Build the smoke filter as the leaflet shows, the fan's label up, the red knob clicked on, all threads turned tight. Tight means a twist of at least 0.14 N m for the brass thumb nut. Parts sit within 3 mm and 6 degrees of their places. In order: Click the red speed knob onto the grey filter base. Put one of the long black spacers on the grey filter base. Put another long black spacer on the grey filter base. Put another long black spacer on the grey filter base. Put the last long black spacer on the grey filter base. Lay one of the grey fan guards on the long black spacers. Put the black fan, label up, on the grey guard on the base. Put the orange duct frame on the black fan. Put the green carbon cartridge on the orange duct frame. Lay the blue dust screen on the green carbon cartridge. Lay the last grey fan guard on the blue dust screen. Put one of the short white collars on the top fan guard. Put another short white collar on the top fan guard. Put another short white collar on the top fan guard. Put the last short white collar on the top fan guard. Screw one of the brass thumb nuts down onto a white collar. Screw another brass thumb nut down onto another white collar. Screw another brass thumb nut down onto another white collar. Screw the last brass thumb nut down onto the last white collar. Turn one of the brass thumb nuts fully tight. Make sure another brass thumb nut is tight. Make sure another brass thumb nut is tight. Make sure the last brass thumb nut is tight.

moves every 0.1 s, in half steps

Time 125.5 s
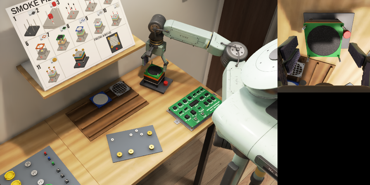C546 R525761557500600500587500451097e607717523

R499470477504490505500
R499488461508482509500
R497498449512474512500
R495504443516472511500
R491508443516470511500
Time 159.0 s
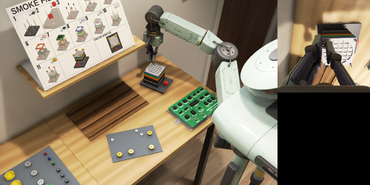C546 R522759569500600500585500448007e598720524

R500514500
R500510500
R500512500
R500516500
R500518500
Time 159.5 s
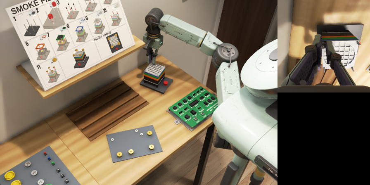C546 R522763569500600500585500448007e598721525

R500512500
hold
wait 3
R501502502
R501502502499500498516
hold
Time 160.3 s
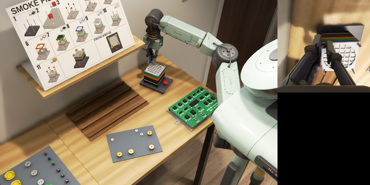C546 R522764569500600500585500448011e599722525

hold
hold
hold
hold
R499498498
R501482497
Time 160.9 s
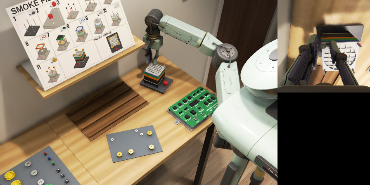C546 R522763569501600500585499448023e598722525

R503464492501498502500
R513454479501496502500
R523460462500492500500
R535476439500486500500
R542492416500482500500
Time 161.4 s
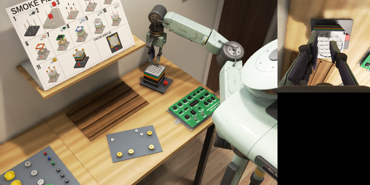C546 R525755563500600500588500452023e605717523

R538500403498480501500
R532502392497480499500
R524508389497480499500
R518514390497480499500
R509522389497480499500
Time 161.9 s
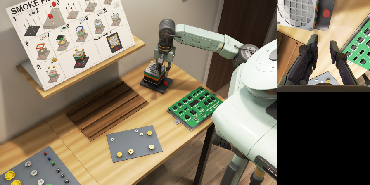C546 R534756534500600501595501470023e621718519

R499526392497480499500
R485530391497478499500
R471530393497478499500
R459532400497480499500
R450532406498480501500
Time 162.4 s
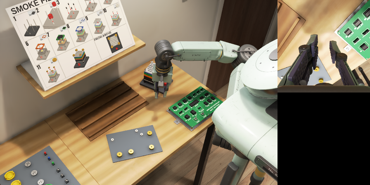C546 R531762509500600501599500486023e617719521

R440532408498480501500
R433534411498480501500
R430536419498480501500
R430538428498482501500
R435536435498482501500
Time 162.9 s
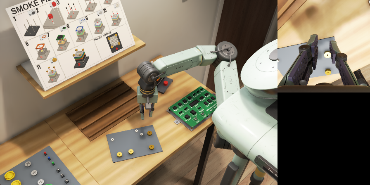C546 R513772485500600500600500506023e593719524

R445532450498484501500
R460524463499488503500
R474516476501492502500
R486506489
hold
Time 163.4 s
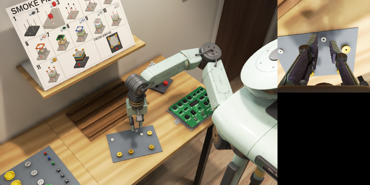C546 R503778476500600501599500515023e580720524

hold
hold
R503512501
R503524501
R503530501
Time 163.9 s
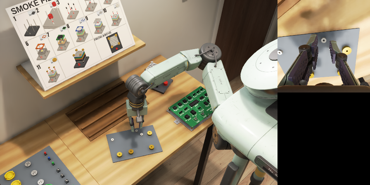C546 R504780476500600500599500515023e580721524

R500530500
R500524500
R500518500
hold
hold
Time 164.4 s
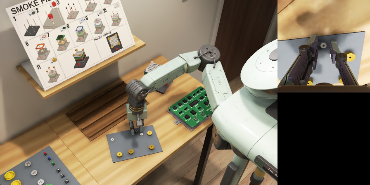C546 R504786476500600500599500515023e580724525

R500500500
R500500500500500500484
hold
hold
hold
hold
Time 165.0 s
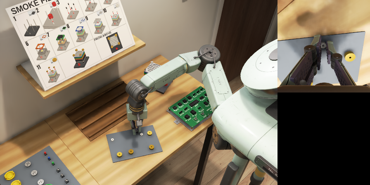C546 R504786476500600500599500515009e580724525

hold
hold
R500500500500500500497
R500490500
R500472500
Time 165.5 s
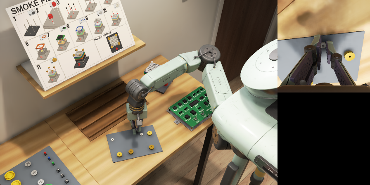C546 R504784476500600500599500515009e580723525

R506452504
R514434511
R530430524
R547442538
R561454554
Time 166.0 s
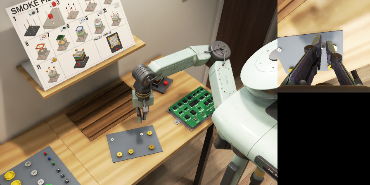C546 R510770481499600501599501515009e589718524

R568460566
R567462578499500498500
R561466580
R553466588e577488482
R547466593e574472474
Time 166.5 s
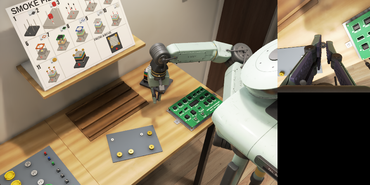C546 R526760500499600500599501515009e611719522

R542468597e558482479
R539472599e540498487
R529478601e523500492
R514486603e509480490
R494492607e488478497
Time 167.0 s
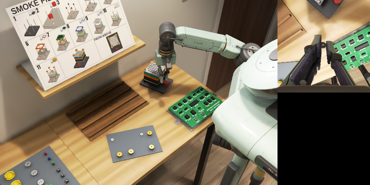C546 R534753529500600499599500515009e621715518

R477498604e465492509
R459502596e443502518
R442504582e427502518
R433504562
R428504544
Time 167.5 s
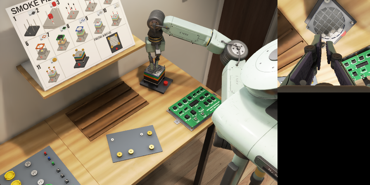C546 R524753549500600499599500515009e606715522

R437504530
R453504518
R471502508
hold
R496500500
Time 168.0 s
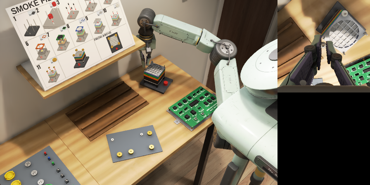C546 R513754554500600500599500515009e595715523

hold
hold
hold
R500508500501500497500
R503518501502500495500
R500524500
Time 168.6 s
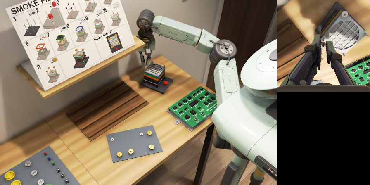C546 R513755554502600501599498515009e595715523

R500526500
R500522500
R503516501
R500512500
R500512500
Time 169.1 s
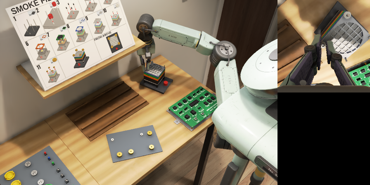C546 R514760554502600501599497515009e595718524

R500516500
R500518500
hold
R500504500
hold
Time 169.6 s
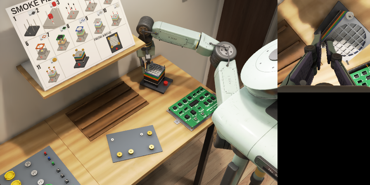C546 R513763554502600501599497515009e596719524

hold
hold
R500502500500500500514
hold
hold
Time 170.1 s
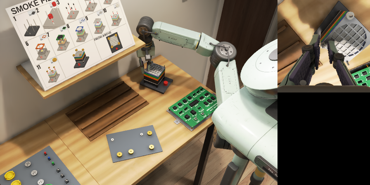C546 R513764554502600501599498515019e596719524

hold
hold
hold
R502490499
R504472498498500501500
R511460495498498501500
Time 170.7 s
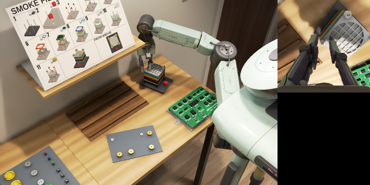C546 R514761554502600501599498515023e596718524

R526456491499494503500
R548468479499488503500
R567484464499484503500
R575496446499478503500
R567500427498478501500
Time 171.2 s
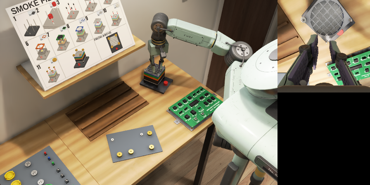C546 R529754544499600501596501529023e611716521

R553500412499476498500
R539502400499476498500
R520508395497476499500
R500516395497476499500
R481524397497476499500
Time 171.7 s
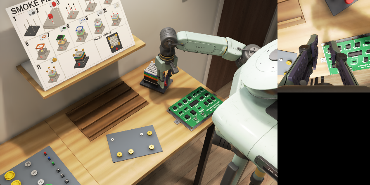C546 R535756521500600501589500546023e623717518

R469530398497476499500
R458536403497476499500e454498515
R454538409498478501500
R449540409498476501500
R447540412498476501500
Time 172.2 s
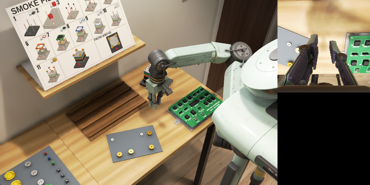C546 R523766494500600501575500566023e610717522

R446540415498478501500
R448542416498478501500
R453540422498480501500
R460536432500482500500
R471528447500484500500
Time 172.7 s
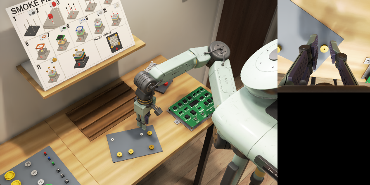C546 R511776475501600501562499578023e588718524

R480520463499488503500
R489510479499494503500
R496504491
hold
hold
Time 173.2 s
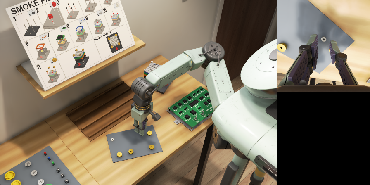C546 R509778471500600500559500581023e583719524

R501512502
R501524502
R501530502
R500528500
R500526500
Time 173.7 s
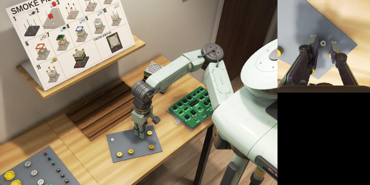C546 R509784471500600500559500581023e582721524

R500520500
hold
R500502500
hold
R500500500500500500484
hold
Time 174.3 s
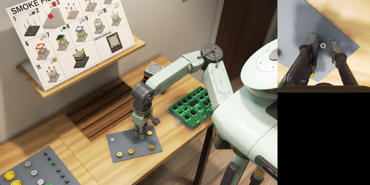C546 R509786471500600500559500581023e582722525

hold
hold
hold
hold
R500488500
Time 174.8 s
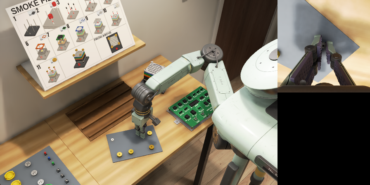C546 R510786471500600500559500581008e582722525

R500468500500500500497
R505448507500502500500
R512432519500504500500
R527434536500510500500
R543446558499520498500e576480495
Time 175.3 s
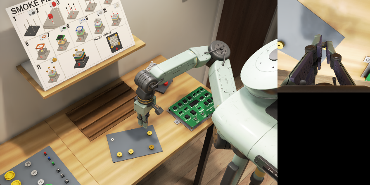C546 R513771476499600500563500577007e588717524

R553460577499526498500e593488494
R552466591500528500500
R552464600500530500500
R550466600499530498500
R545468598501530497500
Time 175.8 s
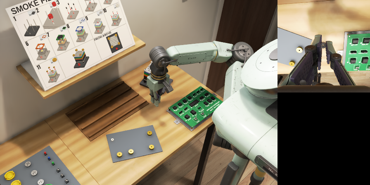C546 R527762501500600499581501558007e612717521

R544468601502530499500
R542468602502528499500
R539468605500530500500
R530476605502530499500
R524482610502530499500
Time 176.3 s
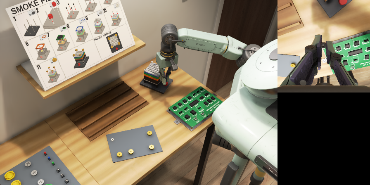C546 R536754525499600499593501537007e623717518

R517490615501528497500e495490498
R509498616502526499500
R501504608502526499500
R498504595502524499500
R494504577502520499500
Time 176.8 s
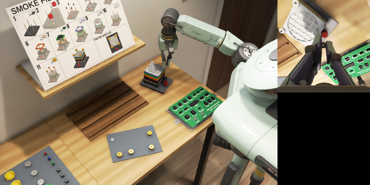C546 R538753555500600498599500512007e619716519

R494502553504514500500
R496502530504510500500
hold
hold
hold
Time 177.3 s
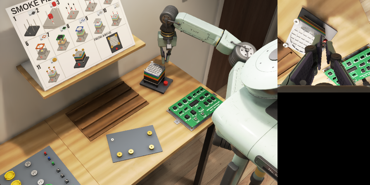C546 R538754560500600500600500506007e615716520

hold
R500512500
R501524502498500501500
R501528502
R500524500
R499518498
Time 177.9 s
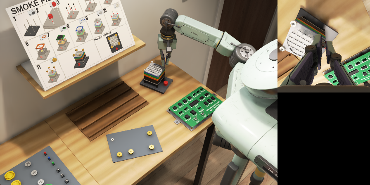C546 R538759561499600499600501506007e616719521

R500514500
R500512500
R500512500
R498514501
R498516501
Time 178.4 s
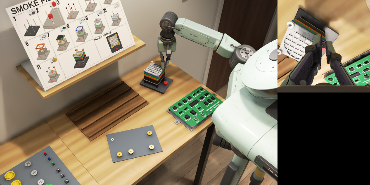C546 R538762561499600500600501506007e617720521

R500512500
hold
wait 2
R502502499
hold
R502502499500500500516
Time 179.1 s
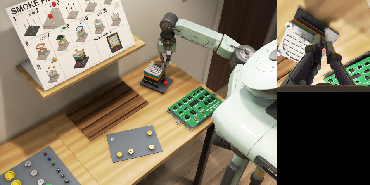C546 R538763561499600500600501506007e617721521

hold
R500500500
hold
hold
hold
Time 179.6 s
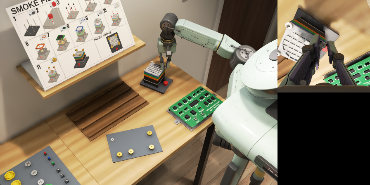C546 R538763561499600500600501506015e618721521

hold
hold
R500496500
R498480496
R498462490
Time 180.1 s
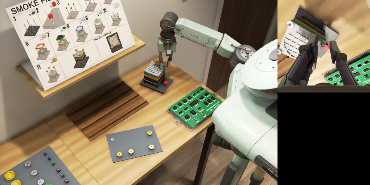C546 R538761560499600500600501506023e617720521

R497458473
R496462450
R494478422501500497500
R494492400
R496500386
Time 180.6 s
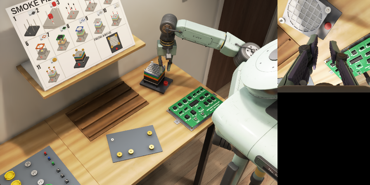C546 R537754542500600501600500506023e620715518

R498504385
R491508384
R479514387
R470520391e481484502
R461522395e467482505
